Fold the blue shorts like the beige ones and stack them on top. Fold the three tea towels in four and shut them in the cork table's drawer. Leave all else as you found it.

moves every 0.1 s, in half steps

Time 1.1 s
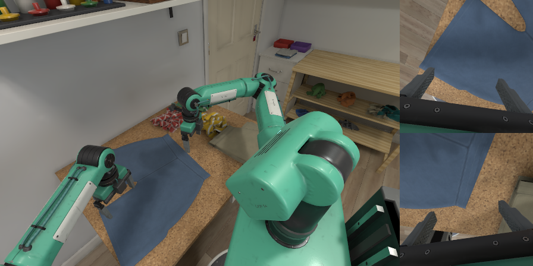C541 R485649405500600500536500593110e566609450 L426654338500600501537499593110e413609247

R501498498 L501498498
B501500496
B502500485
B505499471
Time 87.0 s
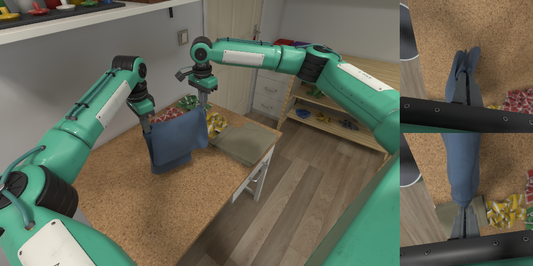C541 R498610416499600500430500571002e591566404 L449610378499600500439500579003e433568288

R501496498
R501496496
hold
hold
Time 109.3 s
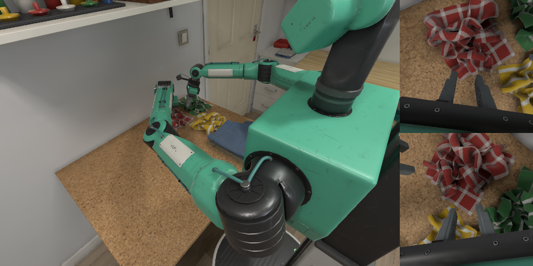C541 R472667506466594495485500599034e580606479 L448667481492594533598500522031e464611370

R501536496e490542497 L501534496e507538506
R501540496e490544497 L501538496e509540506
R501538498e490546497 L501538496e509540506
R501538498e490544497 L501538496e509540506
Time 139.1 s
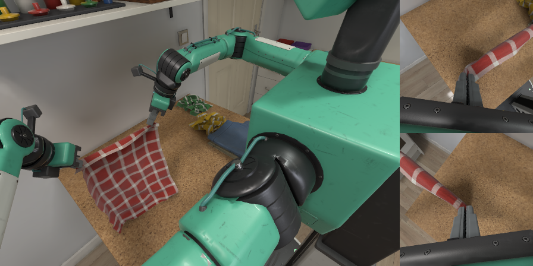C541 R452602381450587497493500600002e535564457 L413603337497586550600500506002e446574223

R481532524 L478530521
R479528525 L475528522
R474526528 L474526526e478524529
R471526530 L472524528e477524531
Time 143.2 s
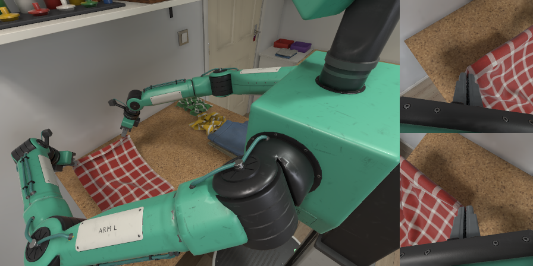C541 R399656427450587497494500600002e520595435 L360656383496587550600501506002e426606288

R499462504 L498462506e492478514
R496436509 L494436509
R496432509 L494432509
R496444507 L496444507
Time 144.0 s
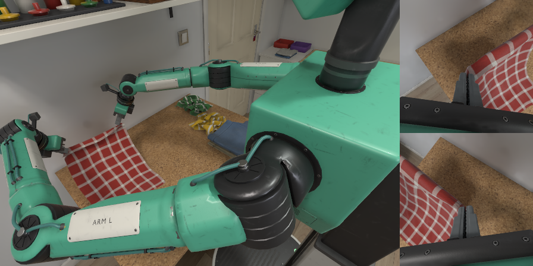C541 R397640430450587497494500600002e518586435 L357639386496587550600501506002e424598291

R506504500 L504504499
R507520496e496506491 L507522496
R510538494 L510538494
R513546491 L510546492
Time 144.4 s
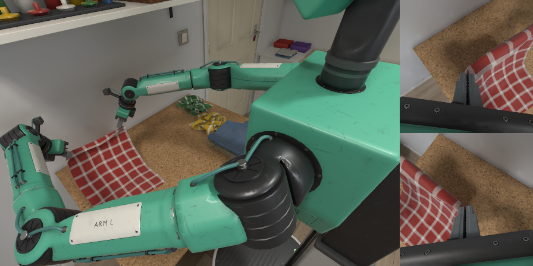C541 R397645429450587497494500600002e519587435 L358645385496587550600501506002e424600290

R515548490 L513548489
R520544489 L516542488
R522534487 L521534485
R525528484 L523526483
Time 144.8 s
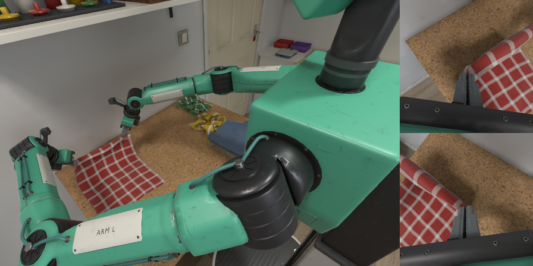C541 R401655426450587497494500600002e521593437 L361654382496587550600501506002e426605286

R528524479 L528522479
R534522474 L532522473
R539518471e518510519 L535518470e506506460
R537514470e514508516 L534514472
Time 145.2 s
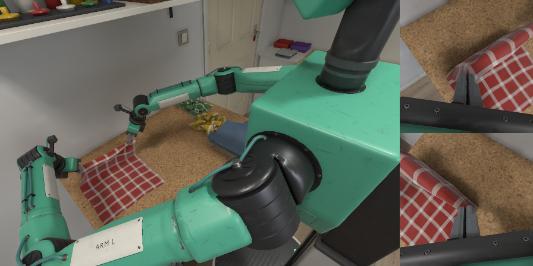C541 R407659421450586498494499600002e525596442 L368659376496586550600501506002e428607277

R524506481e507506506 L521506483
Re499502498 L510500494
hold
L502498501
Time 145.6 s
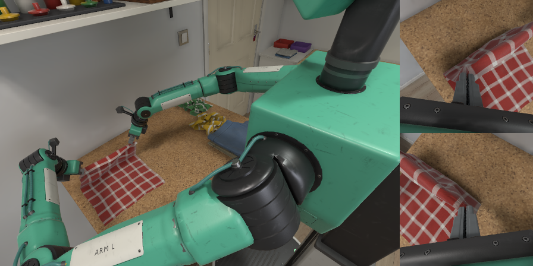C541 R409660419450587497494500600002e526596444 L370660375497586550600500506002e428608274

hold
hold
hold
hold
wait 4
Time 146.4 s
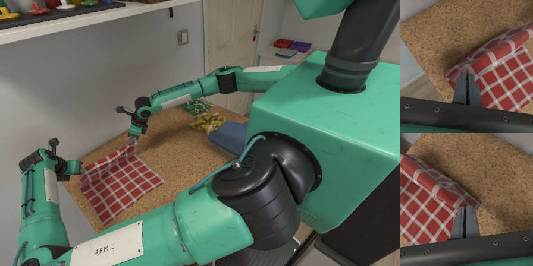C541 R409660419450587497494500600002e526596444 L370660375497586550600500506002e428608274

R516508486 L512508487
R529520470501502498500 L522518473498502501500
R534524464 L528524466496504501500
R532522463499502496500 L527522468
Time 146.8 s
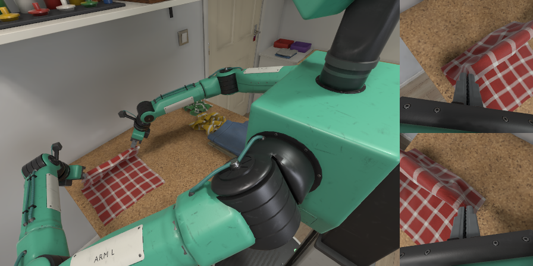C541 R413664414451587498495499600002e528598445 L373663370497587549600501505002e430608269

R531524467499504496500 L527524470498502499500
R531526469 L524524471498504499500
R531524469501502498500e499512496 L524522471496504499500
R531524469501504496500e500510494 L526522472
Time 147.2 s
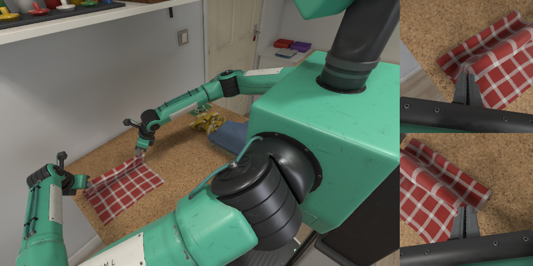C541 R419669407452588499497500600002e529601445 L378669364499588547600500502002e432609262

R529524470e498508493 L526522472498502501500
R529524470499502496500e498514491 L524524471496504501500
R528524472499502496500e500516492 L524524473496504501500
R528524472 L524524473496502501500
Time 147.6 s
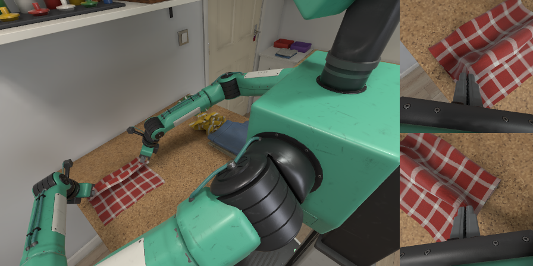C541 R424675400455589499499500600002e530604444 L383675358499589545600501500002e434609257

R529524475501504496500 L525524476496502501500
R529524475 L525524476
R528526472501502496500 L523524475496502499500
R525524476499502496500 L523524475496504499500
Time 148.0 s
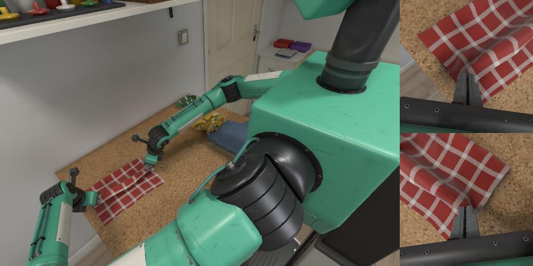C541 R430681395457590501501500600002e531607443 L388681353500590543600500499002e436609252

R525524478499502496500 L523524477496504501500
R525524478501502496500 L522522479
R522522479501502496500 L520522480496502501500
R522522481499502496500e495508488 L519522482496500501500
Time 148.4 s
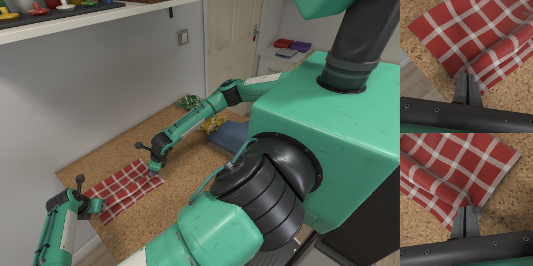C541 R434686390459591501502500600002e531611441 L392685349501591541600500498002e437610249

R521522483499500496500 L519522484494500500500
R519520484501500496500 L516518486
R513512489 L511510490
hold
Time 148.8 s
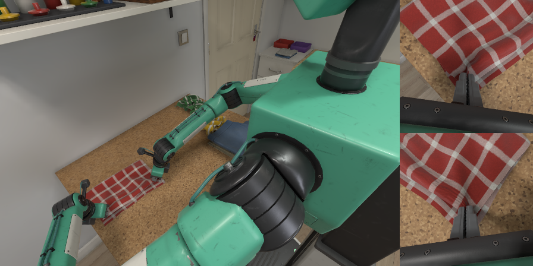C541 R437691386462593501502500600002e531612439 L395690345501592538600500497002e438610248

hold
hold
hold
R504500501500500500511 L502500499498500501511
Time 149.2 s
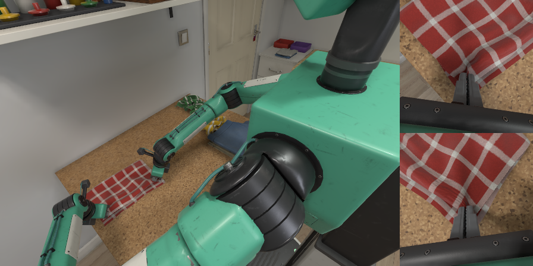C541 R438690386462593501502499600003e530612439 L395691345501592538600500497002e438610248

R506504502500500500524 L501502498498500501524
L502500499500500500500
R506494500500500500504 L505494497500500500507
R509466498 L506466493e496480491
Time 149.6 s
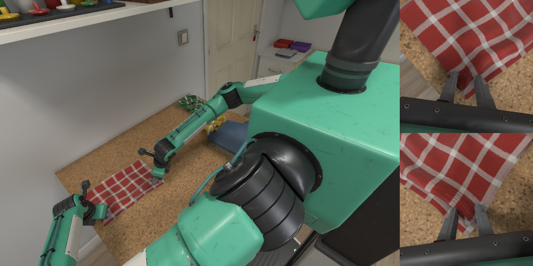C541 R438690386463593501502499600030e531613440 L395690345501593537600500497030e438610248

R513438499 L507438489e494466482
R512430503500498500500 L508430494500502500500
R511440507500496500500 L508438500
R511446513498496499500 L508444508500502500500
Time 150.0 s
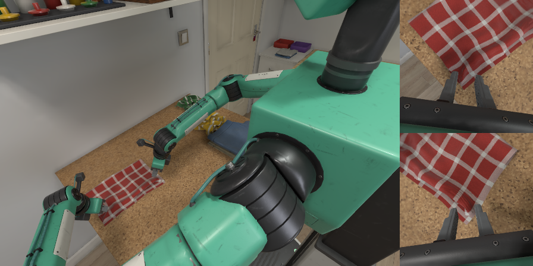C541 R440677387462593501500499600030e532606445 L396677344501593537600501497030e438603244

R514448518501496498500 L509446513
R517448523501496498500e509466527 L514448518498504499500
R518448527500494500500e513464530 L517448523
R520450534 L520450528
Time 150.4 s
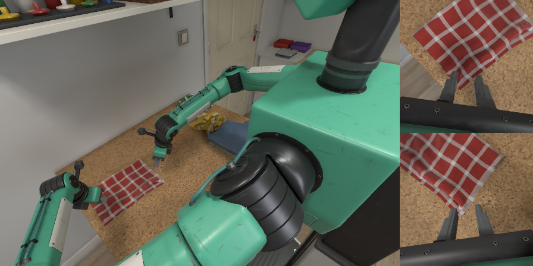C541 R443666393463593499497499600030e534599451 L399666348502593537600500495030e436601244

R523452539501496498500 L520452532500502500500
R523456545501496498500 L523454537498504499500
R524456550501494498500 L524456542
R527460555 L527458548499502502500
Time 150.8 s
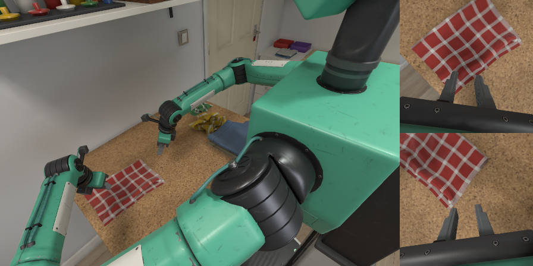C541 R448657403464593498493499600030e541594459 L403657357502593536600500493030e434601249

R528462559498496499500 L527460553499502502500
R531466564498494499500e546474539 L530464558
R531468570 L533468564498502499500
R532470577501496498500 L533470571498504499500
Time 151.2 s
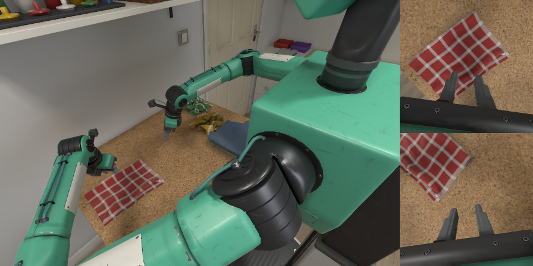C541 R453651415464593497491500600030e551588468 L408651368502594535600500492030e431603259

R532476581501496498500 L534474575
R533478587500494500500 L537480580499502502500
R534482592500494500500 L540484585499502502500e486508585
R536488598501496498500 L538488591500502500500
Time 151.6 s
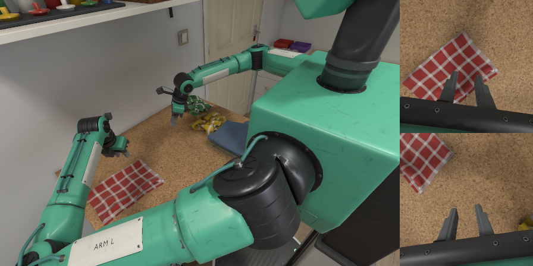C541 R460646437465594495486500599030e564585475 L416646387503594534599501490030e427606275

R535492596501496498500e554486523 L536490590500502500500
R523496562 L524494558
L511496520
L501498496500500500500
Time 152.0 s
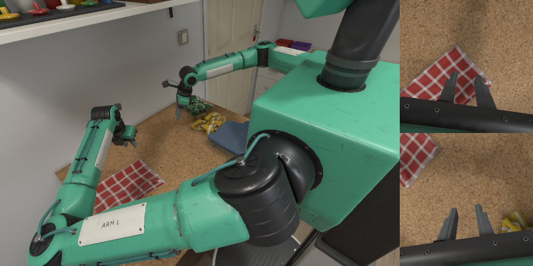C541 R464646448466594495485500599030e572583478 L420645398503594534599501489030e427607288

hold
hold
hold
B500497500
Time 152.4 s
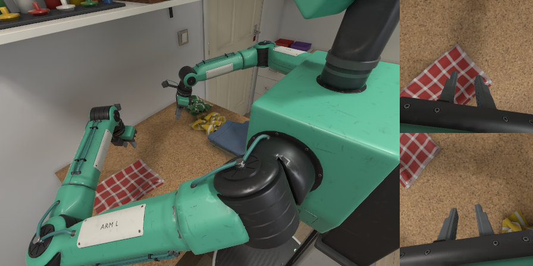C541 R464646448466594495485500599030e572583478 L420645398503594534599500489030e427607288

B501487500
B501474501
B501461501
B502451500
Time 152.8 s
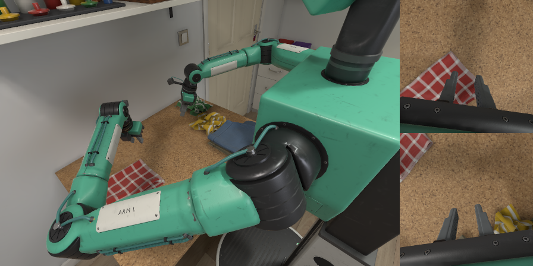C541 R469646454467594495485500599030e578583486 L426646404504594534599500489030e433607295

B502443500
B502438501
B503437501
B503440500
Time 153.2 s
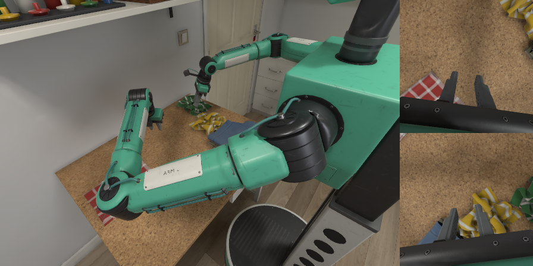C541 R486646475466594495484500599030e594583506 L443645425503594534599501489030e449607315

B502446500
B501453500
B501464500
B501477500
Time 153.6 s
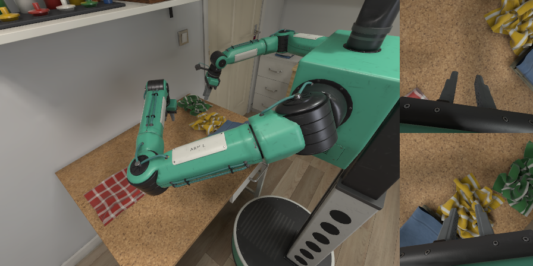C541 R501646492466594494484500599030e607583522 L457645442503594534599501489030e462607331

B501491500
hold
hold
hold
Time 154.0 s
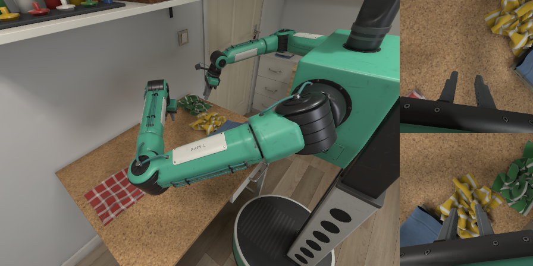C541 R500646492466594495484500599030e608583524 L456646442503594534599500489030e464607332

hold
hold
hold
hold
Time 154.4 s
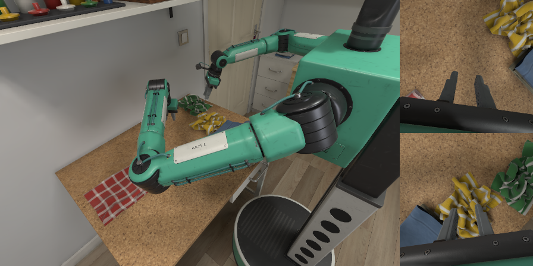C541 R501646493466594495484500599030e608583524 L457645443503594534599501489030e464607333

hold
R506496518 L514496526
R511492538500498500500 L527492555
R514492549 L535492571
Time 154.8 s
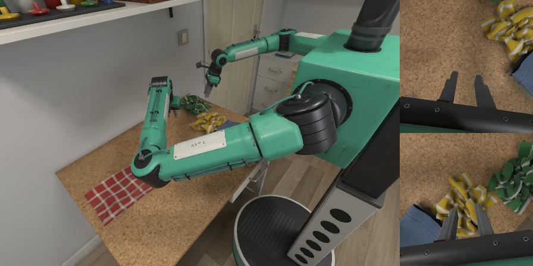C541 R502645498467594495484500599030e610583524 L460645450503594534599500489030e464608338

R514492549500498500500 L533492571
R513492545500498500500 L532492566
R513492545 L529492563
R511492544500498500500 L531490564
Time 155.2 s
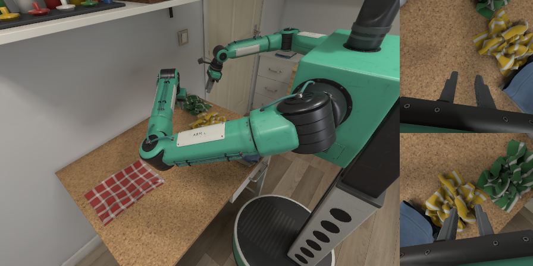C541 R504644507467594494483500598030e615583526 L466644463503594534599500489030e466608353

R511492546 L530492566
R512492547500498500500e512494503 L530492566
R513494545502496501500 L530492566
R511492544 L531492564
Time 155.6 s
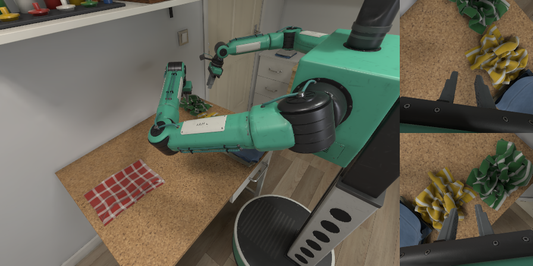C541 R506643517467594493481500598030e618582527 L472643478503594534599500489030e470607368

R511492544 L531492564
R511490544500498500500 L531490564
R511492544 L531492564
R511492544500498500500 L531492564e530480568
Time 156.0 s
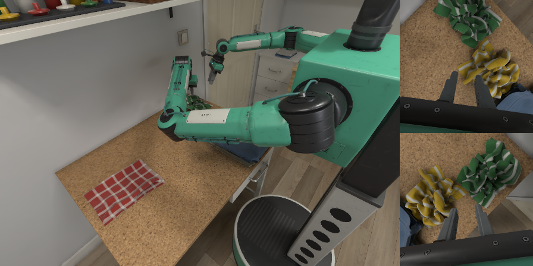C541 R508641527467594493479500598030e620582527 L478641492503594534599500489030e475605382

R511492544 L531492564
R511490544500498500500 L529492563500500500500
R511492544e498494499 L529492563
R512492542502498501500 L531492562
